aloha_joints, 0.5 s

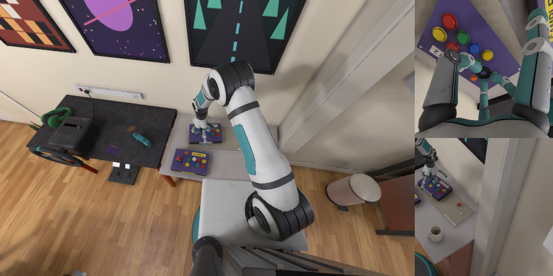R joints -27 57 93 0 31 -60, 552 256 86, 0 -1 -100, 4 100 -1, 24, tips 0 -20 132, 101 -33 139, 12 16 132, -11 16 132, -100 -32 139. Torso joints 696. Camera 8 193 970, 48 3 -87, 6 -100 0
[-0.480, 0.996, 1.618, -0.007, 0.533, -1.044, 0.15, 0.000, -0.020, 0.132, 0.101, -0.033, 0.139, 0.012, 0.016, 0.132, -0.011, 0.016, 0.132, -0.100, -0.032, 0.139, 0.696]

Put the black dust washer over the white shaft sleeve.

[-0.550, 1.044, 1.531, 0.007, 0.571, -1.023, 0.06, 0.000, -0.017, 0.131, 0.102, -0.033, 0.138, 0.011, 0.015, 0.132, -0.009, 0.012, 0.129, -0.100, -0.032, 0.139, 0.696]
